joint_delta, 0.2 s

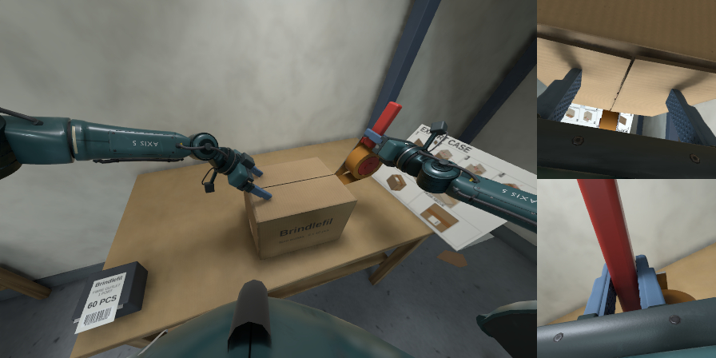R joints 42 76 -53 108 -30 -19 -56, 594 -361 343, 98 19 0, 18 -94 -28, 22. L joints 102 27 -117 92 -53 29 143, 514 -16 230, 14 -67 -73, 98 20 1, 93. Torso joints 483. Base. Head -4 41. Camera 113 -7 599, 75 -5 -66, -7 -100 0

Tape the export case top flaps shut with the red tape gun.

R521498484514536487475480 L496496497496500502501501 B500500500
